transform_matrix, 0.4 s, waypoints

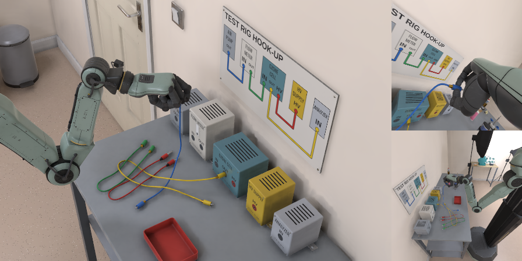R 588 -229 394, 44 -34 -83, 60 -58 56, 0, tips 22 42 128, 25 68 130, 8 53 76, -13 51 68. Base. Camera -99 -1202 1366, 45 59 -67, 80 -60 1
matrix: 0.665 0.601 0.444 0.588 0.745 -0.575 -0.338 -0.229 0.052 0.556 -0.830 0.394; gripper: 0.000; thumb: 0.022 0.042 0.128; index: 0.025 0.068 0.130; middle: 0.008 0.053 0.076; ring: -0.013 0.051 0.068
base: 0.000 0.000 0.000

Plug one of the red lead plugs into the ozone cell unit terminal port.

matrix: 0.266 0.743 0.614 0.612 0.962 -0.242 -0.124 -0.224 0.056 0.624 -0.780 0.484; gripper: 0.001; thumb: 0.025 0.062 0.116; index: 0.029 0.049 0.117; ring: -0.013 0.050 0.068
